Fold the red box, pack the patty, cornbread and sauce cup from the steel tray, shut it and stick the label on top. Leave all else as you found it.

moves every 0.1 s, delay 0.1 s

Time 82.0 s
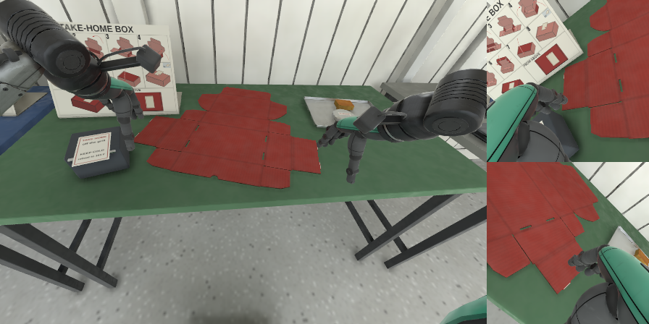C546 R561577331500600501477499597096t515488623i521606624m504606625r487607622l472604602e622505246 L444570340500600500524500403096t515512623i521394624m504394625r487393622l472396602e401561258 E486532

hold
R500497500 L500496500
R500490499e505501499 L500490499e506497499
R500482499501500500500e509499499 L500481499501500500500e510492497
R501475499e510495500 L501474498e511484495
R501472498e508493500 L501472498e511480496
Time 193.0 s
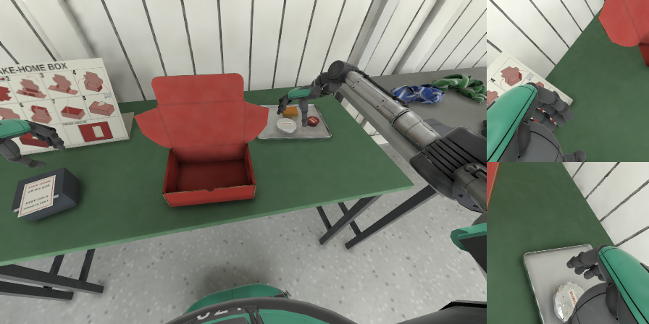C551 R551612395500600500428500570094t515492624i522601626m505601625r487589622l473596606e592563300 L379596332506599516470516406041t515481624i521425625m504425625r487425622l473422609e376550219 E489546

Rm501504500r502462447l506450459
Rr502487462l504475455
Rl501496473
Rr500500496l500501489
hold
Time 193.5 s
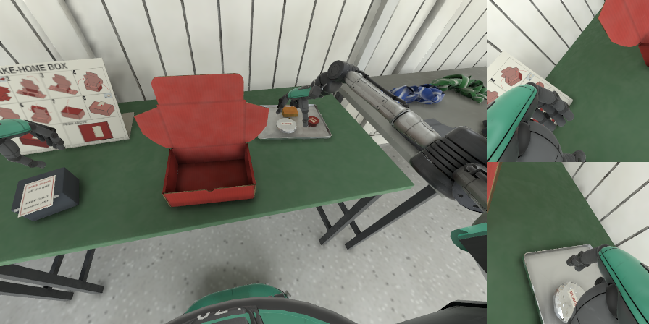C551 R551612395500600500428500570096t515488623i523605625m506606625r490540567l479538563e592563300 L379596332506599516470516406041t515481624i521425625m504425625r487425622l473422609e376550219 E489546

hold
Rl500500499 B501499500
B504493500
R501500500 B510482500
B517469500
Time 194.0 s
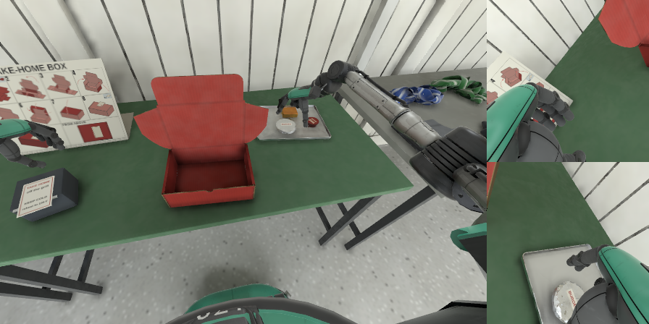C550 R551611395500600500428500570096t515488623i523605625m506606625r490540566l478539560e592564300 L380596332506599516470517406041t515481624i521425625m504425625r487425622l473422609e376550220 E489546

B524458500
B528450500
B530446500
R500500500 B531445500
B530447500
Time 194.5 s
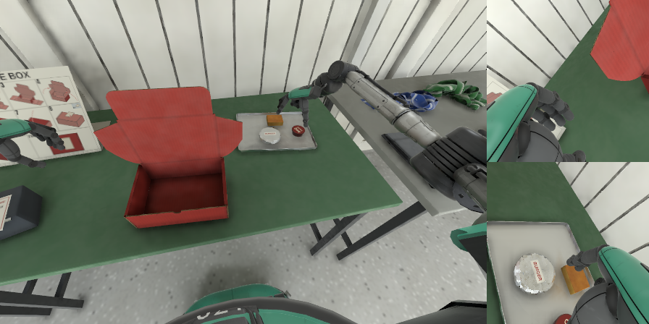C551 R551612395500600500428500570096t515488623i523605625m506606625r490540566l478539560e592563299 L379596332505599515470516406041t515481624i521425625m504425625r487425622l473422609e376550219 E489546

B527452500
B522461500
B516471500
B509483499
hold
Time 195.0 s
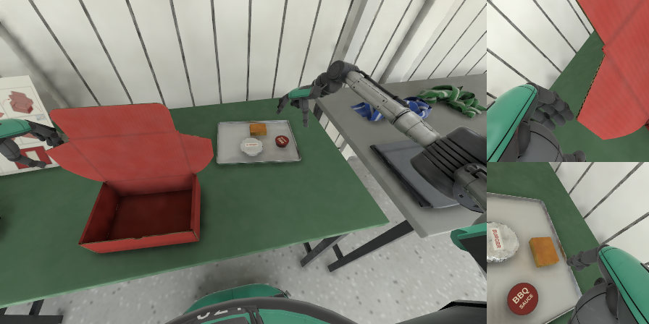C551 R550613395499600499428500570096t515488623i523605625m506606625r490540566l478539560e591563299 L379596332505599515470516406041t515481624i521425625m504425625r487425622l473422609e375550218 E489546

hold
hold
hold
hold
hold
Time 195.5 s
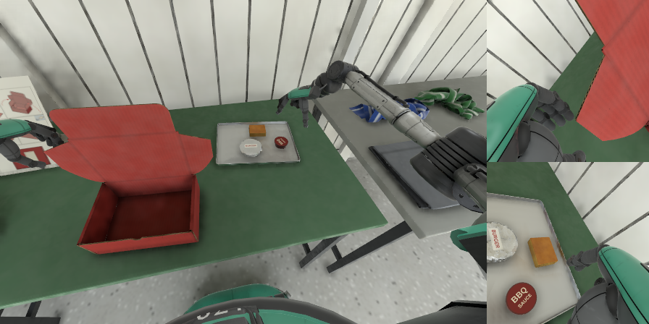C551 R551612395500600500428500570096t515488623i523605625m506606625r490540566l478539560e592564299 L379596332506599516470516406041t515481624i521425625m504425625r487425622l473422609e376550219 E489546

hold
hold
hold
hold
hold
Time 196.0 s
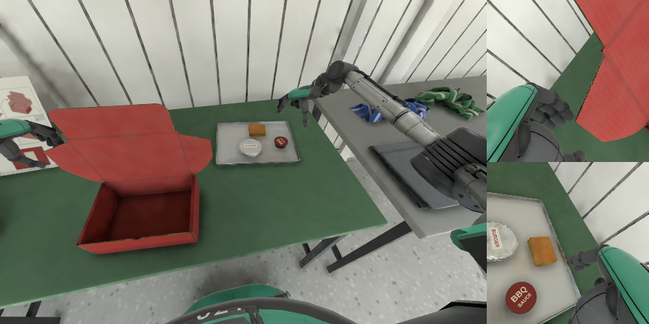C551 R551612395500600500428500570096t515488623i523605625m506606625r490540566l478539560e592564300 L379596332506599516470517406041t515481624i521425625m504425625r487425622l473422609e376550219 E489546

hold
hold
hold
R486501494500501500500
R470502488
R453504482500502500500
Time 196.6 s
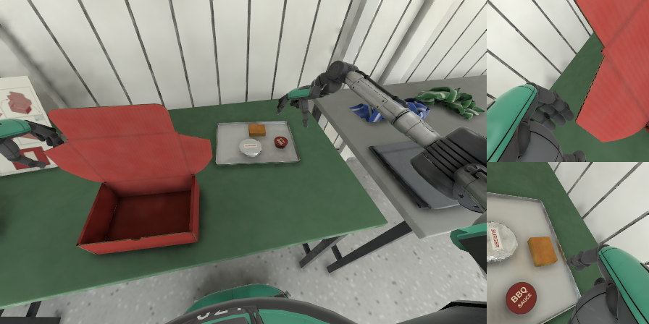C551 R549612394500600500429500570096t515488623i523605625m506606625r490540566l478539560e592564299 L379596332506599516470516406041t515481624i521425625m504425625r487425622l473422609e376550219 E489546

R443505478500503500500
R436506475500503500500
R438505476500503500500
R452503481
R468502487500501500500e490502504
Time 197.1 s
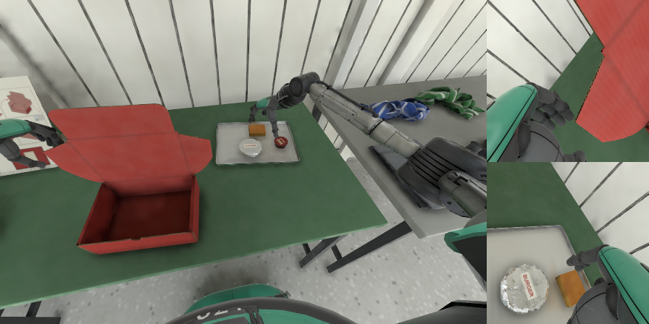C551 R518615383500600500432500574096t515488623i523605625m506606625r490540566l478539560e586569300 L379596332506599515470516406041t515481624i521425625m504425625r487425622l473422609e376550219 E489546

R484501493
hold
hold
hold
hold
hold
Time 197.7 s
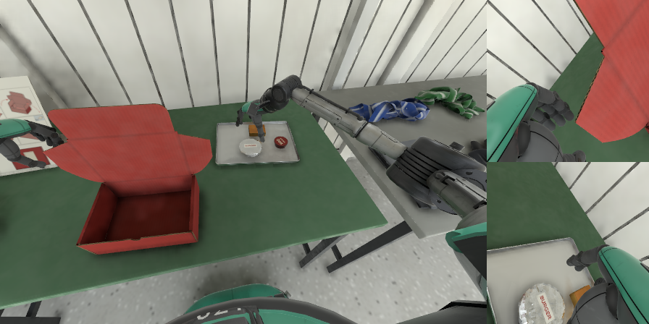C551 R511616380500600500433500574096t515488623i523605625m506606625r490540566l478539560e585569301 L379596332506599516470516406041t515481624i521425625m504425625r487425622l473422609e376550219 E489546

hold
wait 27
R502513502
R504526504
R504537504
R503539503
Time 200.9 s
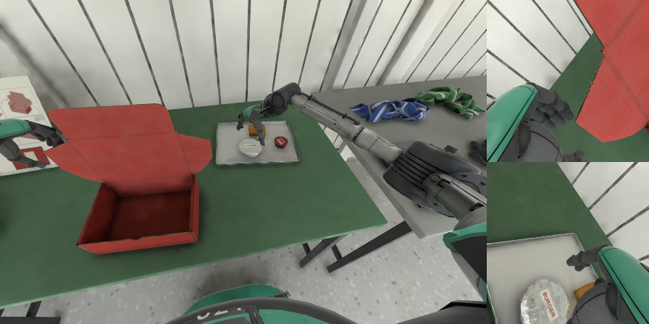C551 R513625381500600500433500574096t515488623i523605625m506606625r490540566l478539560e583572300 L379596332506599516470516406041t515481624i521425625m504425625r487425622l473422609e376550219 E489546

R502536501
R501527500
R500520500
R500516500
R500509500
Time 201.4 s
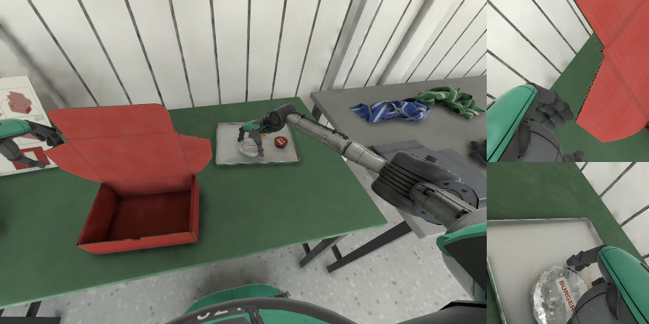C551 R513639382500600500433500574096t515488623i523605625m506606625r490540566l478539560e580577298 L379596332506599516470516406041t515481624i521425625m504425625r487425622l473422609e376550219 E489546

hold
hold
R501500499t500507502i500497501m500497500
Rt500510502i500494501m500495500
Ri500499500
Rt500503500m500495500
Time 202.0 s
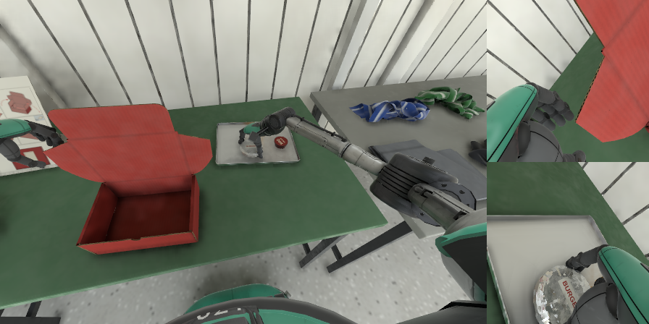C551 R513640382500600500433500574092t515494624i523600626m506602625r490540566l478539560e580577298 L379596332506599516470516406041t515481624i521425625m504425625r487425622l473422609e376550219 E489546

Rt500499500m500495500
Rm500495500
Rm501495500
Rt500504501m501499500
Rt500510502i500501500m500498500r500500498l501500498
Rt500516502i500498500m500495500r500500497l501500497
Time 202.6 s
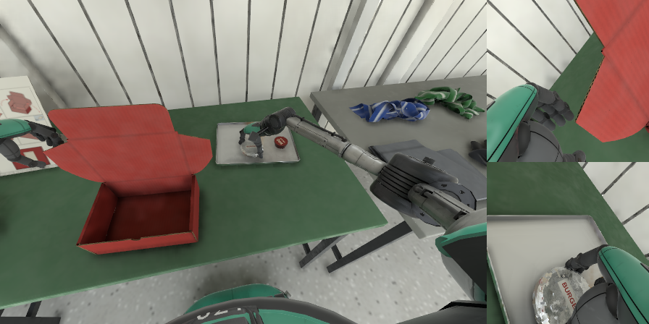C551 R513640382500600500433500574091t515493624i523600626m506597625r490540566l478539560e580577298 L379596332506599516470516406041t515481624i521425625m504425625r487425622l473422609e376550219 E489546

Rt501517502i500496501m500493500
Rt500513501i500495501m500491500r500500497l501500497
Rt500512501i500495501m500489500r500500497
Rl501500497
Rr500500497
R500497500
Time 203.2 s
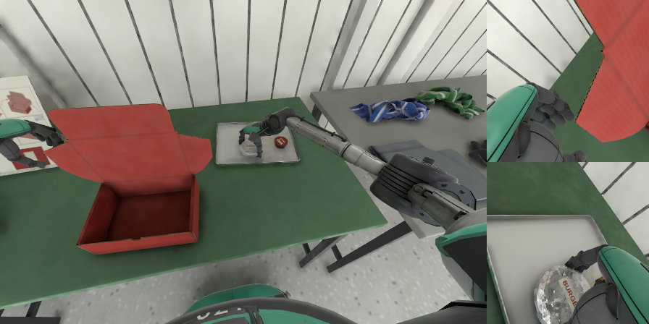C551 R513640382500600500433500574084t515498625i523598626m506597625r490540560l479539555e580577298 L379596332506599516470516406041t515481624i521425625m504425625r487425622l473422609e376550219 E489546

R500485500r500501497l500500498
R500470500
R499454497
R498446490r500501499l500501499e517482503
R493451473500501500500
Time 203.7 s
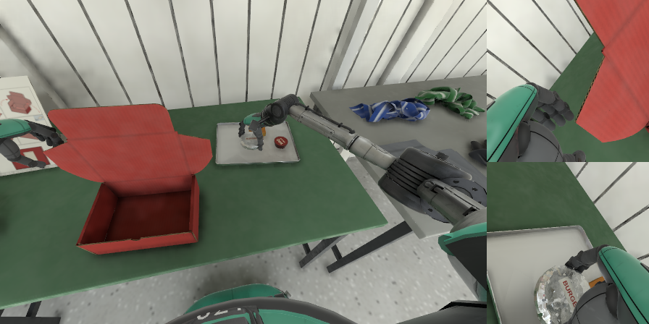C551 R513623380500600500433500574084t515498625i523598626m506597625r490541558l479539553e585572299 L379596332506599515470516406041t515481624i521425625m504425625r487425622l473422609e376550219 E489546

R489466456499502500500
R486482444499503500500r500501499l500501499
R485491440
R484497438499502500500
R484498438499502500500t499512501r499501499l500501499
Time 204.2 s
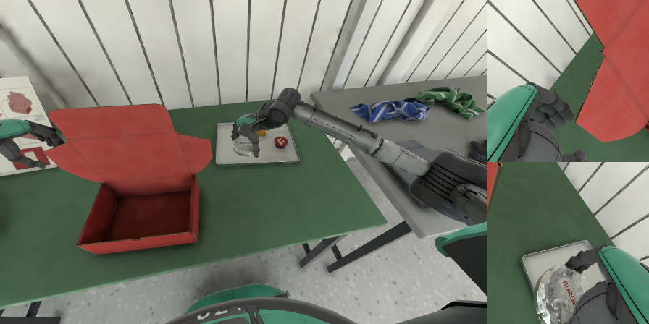C551 R505613353500600501436500577084t515498625i523598626m506597625r490542556l478541551e595572293 L379596332506599515470516406041t515481624i521425625m504425625r487425622l473422609e376550219 E489546

R483498438499502500500
R482498438499502500500e501508494
R476498441499503500500e490511499
R469497446499503500500
R457497457499503500500
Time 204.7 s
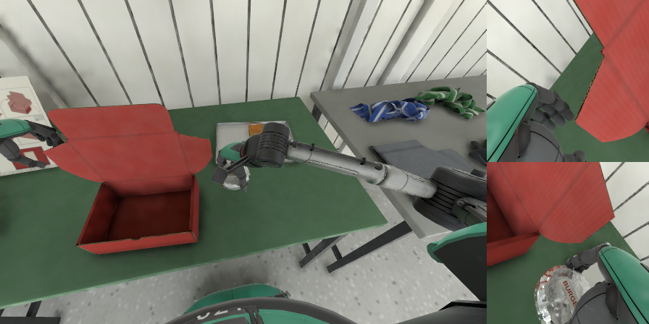C551 R494612323500600500440500580084t515498625i523598626m506597625r490543556l478542551e592578290 L379596332505599516470517406041t515481624i521425625m504425625r487425622l473422609e376550219 E489546

R448497469499503500500
R441497483500504500500
R438498492500504500500
R439502496500504500500e435504509
R444508498500503500500
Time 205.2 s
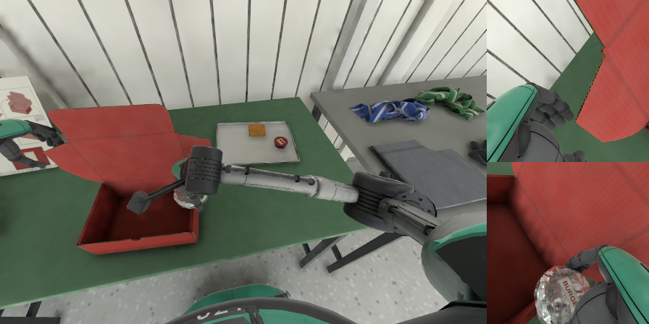C551 R464612314500600500445500584084t515498625i523598626m506597625r490543556l478542551e561586296 L379596332505599515470516406041t515481624i521425625m504425625r487425622l473422609e376550219 E489546

R460523499500502500500
R478536500
R492544500
R499544501
R501536500e505507493
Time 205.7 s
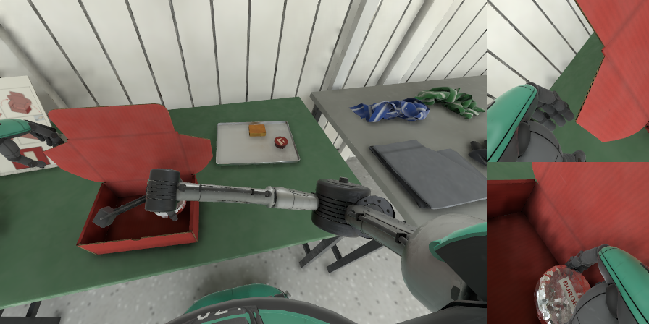C551 R452629314500600499447501585084t515498625i523598626m506597625r490543556l478542551e551590292 L379596332505599516470516406041t515481624i521425625m504425625r487425622l473422609e376550219 E489546

R501527500
R500519500
R501517500t500508501i500498501m499493501
R501509500t500503500i500499500m500498500
Rt500499500i499500500m500501500
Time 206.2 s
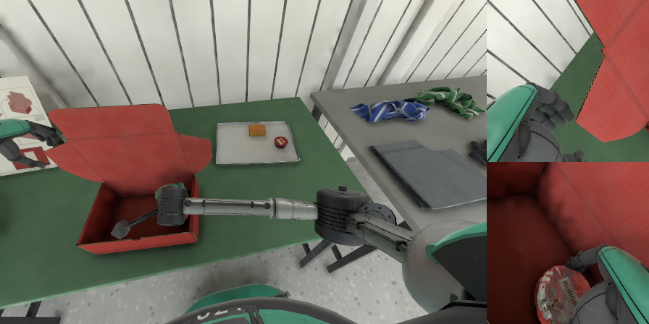C551 R453640314500600500447500585086t515498625i523599626m506597625r490543556l478542551e552592290 L379596332506599516470516406041t515481624i521425625m504425625r487425622l473422609e376550219 E489546

Rt500499500i499500500
Rt500500501i500502500m500503500
R500500500t500500501i501504499m500503500
Rt500497500i501504499m500507500r500499502l500499501
Rt501495499i500505499r501497503
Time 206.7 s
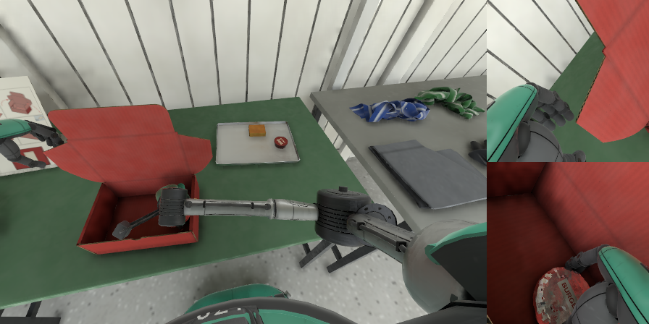C551 R453640314500600500447500585092t514494625i523601626m506600625r490543556l478542551e552592290 L379596332506599516470516406041t515481624i521425625m504425625r487425622l473422609e376550219 E489546

Rt501495498i500503499m500504500r500498506l501498505
Rt500497499r500499504l501499504
Rr500500503l501499506
Rr500501504
Rr500500504l500499504
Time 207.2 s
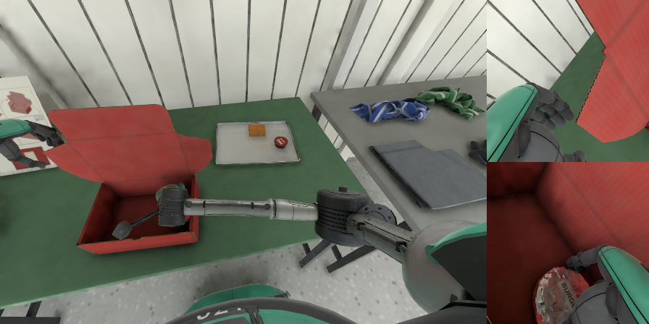C551 R453640314500600500447500585096t515489623i523603625m506605625r490540562l478539557e552592290 L379596332506599516470516406041t515481624i521425625m504425625r487425622l473422609e376550219 E489546

Rl500500502
Rr500500502
R501497500
R501484499
R501468498
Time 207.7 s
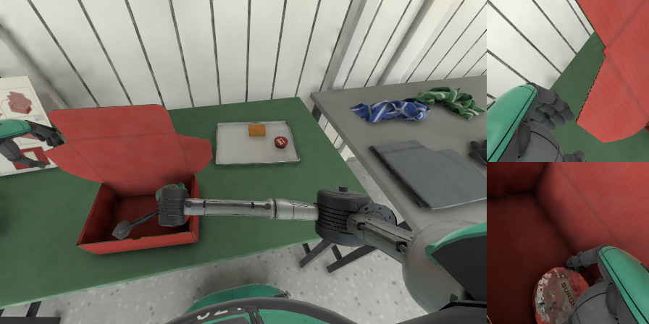C551 R453637314500600500447500585096t515489623i523603625m506605625r490540566l478539560e552591290 L379596332506599516470516406041t515481624i521425625m504425625r487425622l473422609e376550219 E489546

R502451497e498489512
R506442496500502500500e498486514
R521449496500509500500
R539464496500517499500
R555483498500524499500
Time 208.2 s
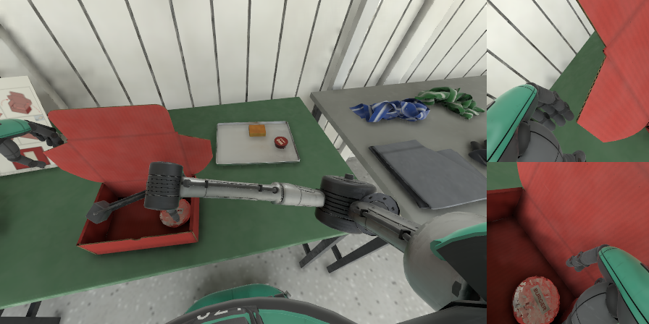C551 R461614312499600500457499590096t515489623i523603625m506605625r490540566l478539560e555587294 L379596332506599516470517406041t515481624i521425625m504425625r487425622l473422609e376550219 E489546

R563494500499528499500
R566500507499530499500e538505490
R564502517499528499500t500502501i501500500m500498500e538500492
R555502533500521499500e537495495
R544503546500512499500e533491499
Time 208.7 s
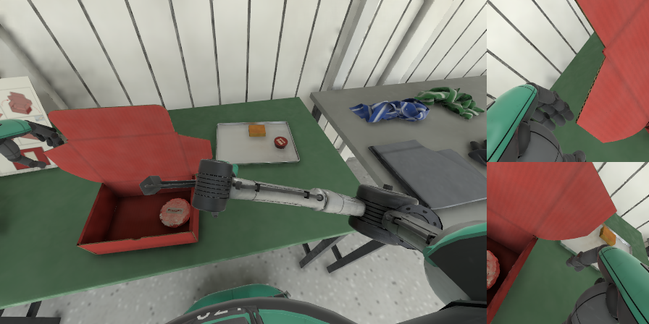C551 R492612318499600500502500600096t515491624i524602625m506604625r490540566l478539560e574589290 L379596332506599516470517406041t515481624i521425625m504425625r487425622l473422609e376550219 E489546

R532503557500505499500i500501500e525486504
R523503562e516485507
R517502565e508485509
R516502565501499500500t500502500i500498500m500497500e503487510
R516503565501498500500t500504501i500499500m500498500e499488511
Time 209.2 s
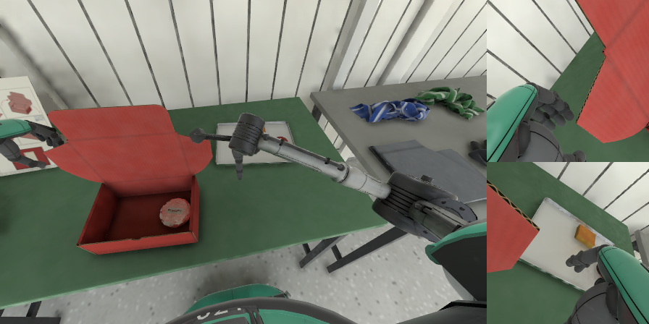C551 R505614350500600499506501600096t515492624i524602625m506603625r490540566l478539560e581582293 L379596332505599516470517406041t515481624i521425625m504425625r487425622l473422609e376550219 E489546

R516503566t500509502i499497501m500496500r500500498l501500498e495488513
R516502566501499500500t500499500i499500500m501500500r500499500l501500500
R515503565501499500500t500499500m500499500r500500501
R515503565t500496499i500500499r500500501l500500501
R515502565501499501500
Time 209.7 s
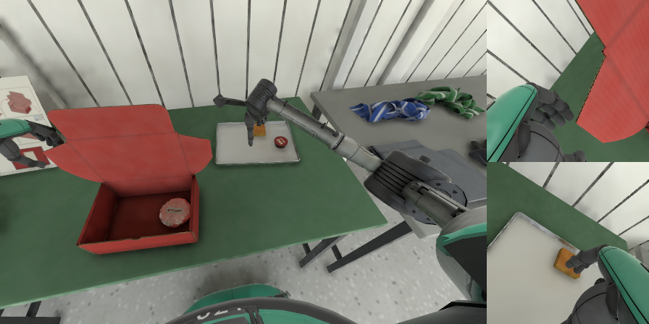C551 R513615384500600499504501600092t515494625i523601626m506600625r490540566l479539559e575575301 L379596332505599516470516406041t515481624i521425625m504425625r487425622l473422609e376550219 E489546

R514502560
R512502553502499500500
R508502536
R504501519
R501500507
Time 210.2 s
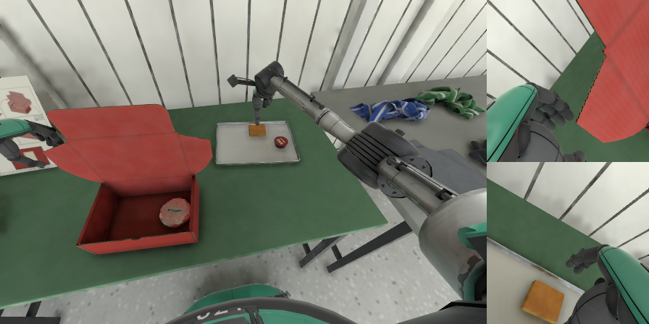C551 R519616406500600499502501600092t515493624i523601625m506600625r490540566l479539560e562567308 L379596332505599515470516406041t515481624i521425625m504425625r487425622l473422609e376550219 E489546

R501500502501500500500
hold
hold
R500504500501499500500t500502500i500497500m500498500
R501509500501498500500t500503501i500497501
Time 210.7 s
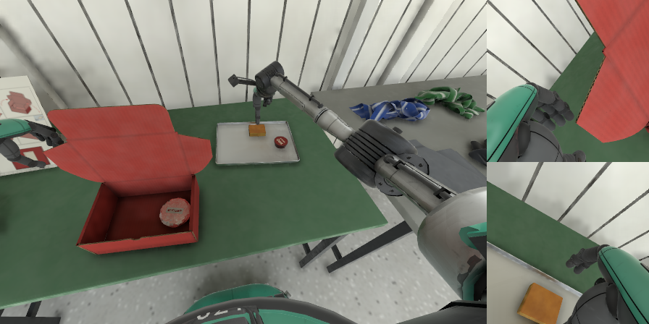C551 R519616407500600500502500600091t515493624i523600625m506600625r490540566l479539560e561567308 L379596332506599516470516406041t515481624i521425625m504425625r487425622l473422609e376550219 E489546

R502511500500498500500t500508501i500494501m500496500r500500498l500500498
R502511501500498500500t500504500i500495500m500496500r499500500l500499500
R501512501501498500500t500501499m500495500r500500501l500500501
R501512500501497500500t500500499i501497500m500495500r500500501l500500501
R501511500t500502499i501496500m500495500
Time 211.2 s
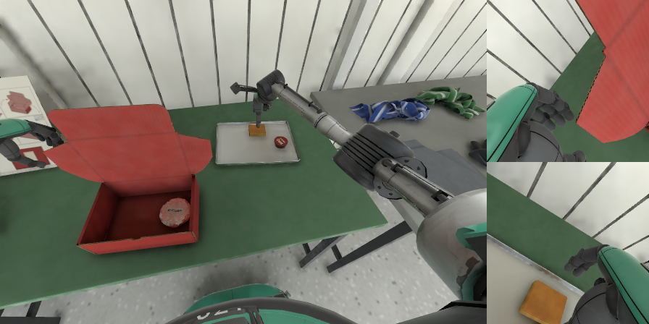C551 R520622407500600501498499600080t515498625i523593625m506593625r490540566l478539560e561569307 L379596332506599516470516406041t515481624i521425625m504425625r487425622l473422609e376550219 E489546

R502511501501498500500t500504500m500496500
R501516500501498500500t500505500
R501521500t500504500i500498500m500497500
R501525500500499500500t500502500i499500500m500499500
R501526500
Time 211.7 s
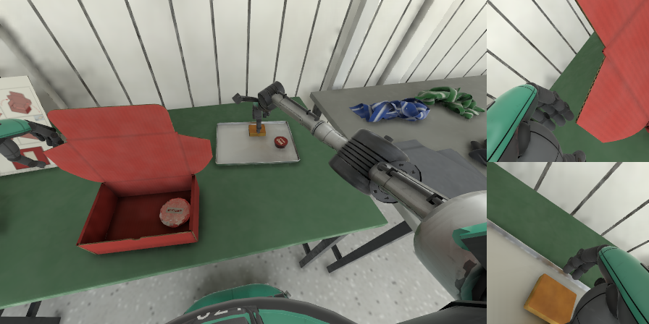C551 R521632407500600502495498600069t515504624i524589625m506588625r490540566l478539560e558571306 L379596332506599516470516406041t515481624i521425625m504425625r487425622l473422609e376550219 E489546

R500522500m500501500
R500517500
R500509500
Ri501500500
hold
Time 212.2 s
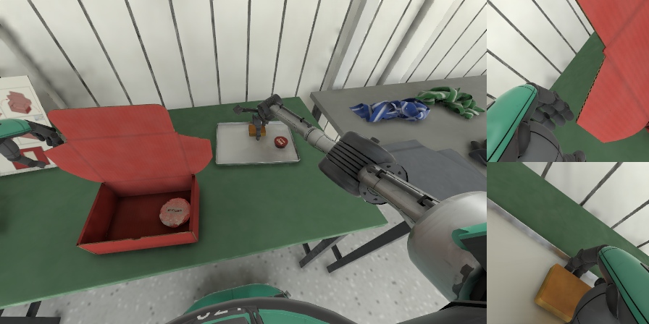C551 R521639407500600502494498600070t515504624i524589625m506589625r490540566l478539560e554571306 L379596332506599516470516406041t515481624i521425625m504425625r487425622l473422609e376550219 E489546

Rt500503500i500497500m500497500
Rt500505500i500495500m500495500
Ri500495500
Rt500505500i500495500m500495500
Rt500504500i500495500m500495500
Rt500504500i500495500m500495500
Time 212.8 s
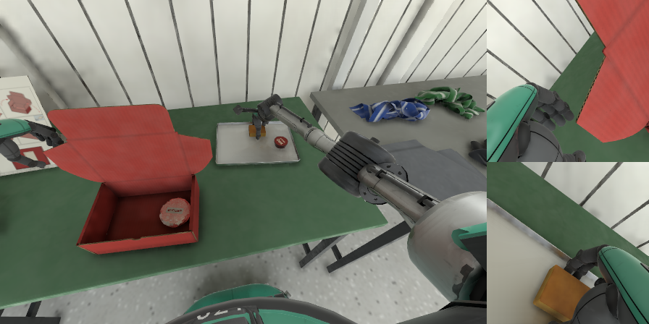C551 R521639407500600502494498600058t515510624i524582625m506582625r490540566l478539560e554571306 L379596332506599516470516406041t515481624i521425625m504425625r487425622l473422609e376550219 E489546

Rt500504500i500495500m500495500
Rt500504500i500495500m500495500
Rt500499500i500495500m500498500
Rt500505500i500499500
Rt500511499i499497499m500497499r500500497l501500498
Rt501517498i499495499m500494498
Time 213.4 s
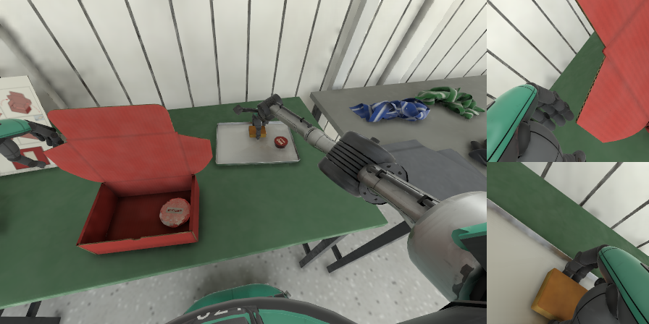C551 R521639407500600502494498600052t515511624i524578626m506578625r490540566l478539560e554571306 L379596332506599516470516406041t515481624i521425625m504425625r487425622l473422609e376550219 E489546

Rr500500497l501500497
Rt501515498i500492499m500492498r500500497
Ri500491499r500500497l501500497
Rr500500497
Ri499492499r500500497l500500498
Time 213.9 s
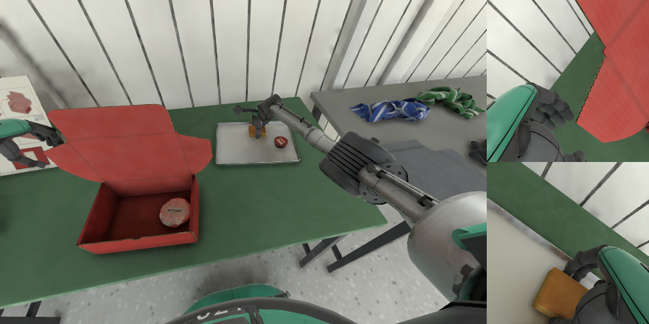C551 R521639407500600502494498600049t515513624i524577625m506578625r490540561l479539555e554571306 L379596332506599516470516406041t515481624i521425625m504425625r487425622l473422609e376550219 E489546

R500498500l500500498
R500486500r500501497l500500498
R500471500e518495502
R500455497l500501499
R498447490
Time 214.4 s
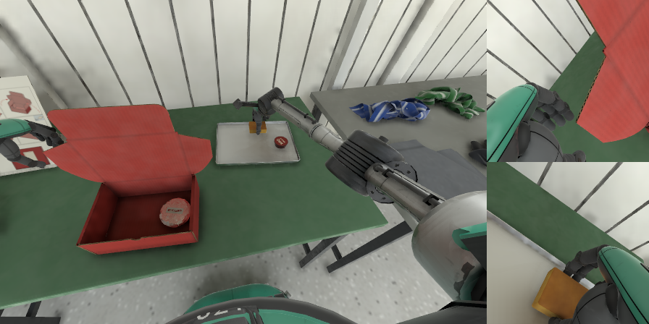C551 R521632407500600502494498600049t515513624i524577625m506577625r490540557l479539553e558571306 L379596332506599515470516406041t515481624i521425625m504425625r487425622l473422609e376550219 E489546

R494453474r499501499l500501499
R489466457
R486482445
R485492441r500502499l500501499
R484497439498500500500e523511485
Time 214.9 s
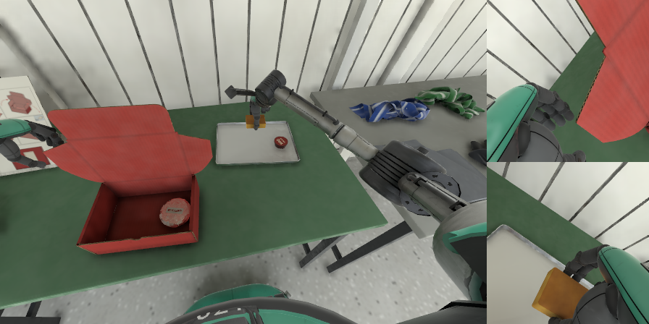C551 R515614386500600503495497600049t515513624i524577625m506577625r490542556l478541551e577575300 L379596332506599515470516406041t515481624i521425625m504425625r487425622l473422609e376550219 E489546

R484498439
R484499439
R484499439498500500500
R484498439
R484498439e502509491
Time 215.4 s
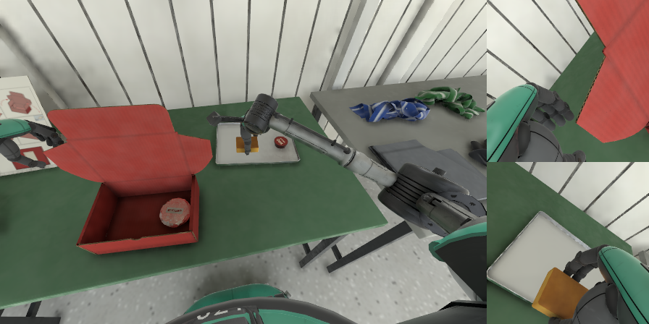C551 R506613355500600502495498600049t515513624i524577625m506577625r490543556l478541551e584581293 L379596332506599515470516406041t515481624i521425625m504425625r487425622l473422609e376550219 E489546

R483499439e499509492
R483499440498500500500e493511493
R478499442e484514495
R472498445e474515498
R461498454e459515502
